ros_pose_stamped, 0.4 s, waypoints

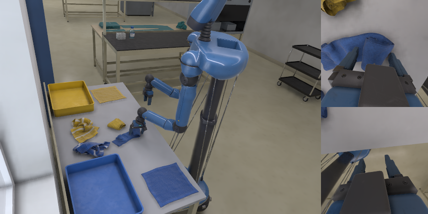R 395 -204 973, 0 0 -100, 66 -75 0, 59. L 410 73 843, 18 -9 -98, -83 -54 -10, 91. Base. Camera 77 1511 2045, 10 -84 -54, -98 -18 11
right_pose: {position: {x: 0.3946, y: -0.2038, z: 0.9732}, orientation: {x: -0.936, y: -0.353, z: 0.001, w: 0.000}}
right_gripper: {position: 0.0595}
left_pose: {position: {x: 0.4101, y: 0.0733, z: 0.8428}, orientation: {x: -0.872, y: 0.479, z: -0.101, w: 0.005}}
left_gripper: {position: 0.0906}
base: {forward: 0.0000, left: 0.0000, turn_left: 0.000}

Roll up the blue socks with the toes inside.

right_pose: {position: {x: 0.3948, y: -0.2037, z: 0.9731}, orientation: {x: -0.936, y: -0.353, z: 0.001, w: 0.000}}
left_pose: {position: {x: 0.4188, y: 0.0791, z: 0.8418}, orientation: {x: -0.870, y: 0.480, z: -0.112, w: 0.021}}
left_gripper: {position: 0.0552}
